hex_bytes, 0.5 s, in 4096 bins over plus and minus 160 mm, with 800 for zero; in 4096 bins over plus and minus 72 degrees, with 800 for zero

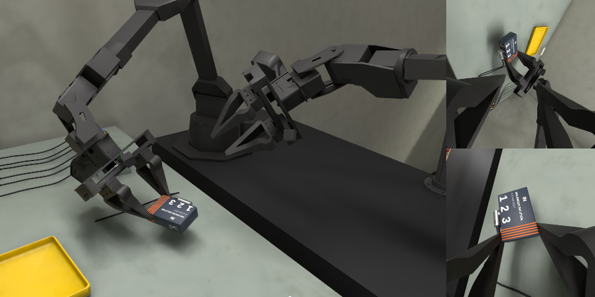R -110 351 569, 62 77 -16, -50 24 -83, 45. L 2 242 580, -83 55 -10, -46 -78 -41, 45. Camera 1257, 0 40 91, 100 0 0

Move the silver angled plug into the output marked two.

76986698A7D17D362C79A8048007FB80080480152F
